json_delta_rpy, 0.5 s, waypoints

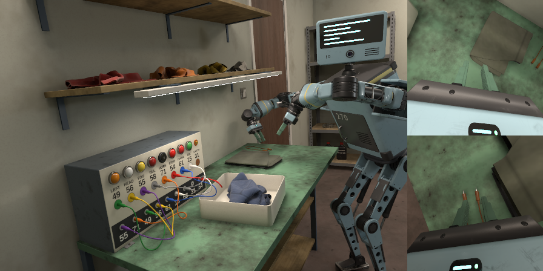R 453 -435 76, -29 49 -83, 86 51 0, 30. L 506 -34 212, 49 -29 -82, -50 -87 1, 30. Base. Camera 1185 1419 560, -17 -96 -20, -98 19 -10

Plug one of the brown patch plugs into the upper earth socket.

{"right": {"position": {"x": -8.6, "y": 18.0, "z": -48.0}, "rotation": {"roll": -0.3, "pitch": -0.6, "yaw": -1.2}}, "left": {"position": {"x": 0.8, "y": -0.5, "z": -0.1}, "rotation": {"roll": 0.4, "pitch": 0.3, "yaw": 0.0}}, "base": {"forward": -0.3, "left": -0.4, "turn_left": 0.0}}
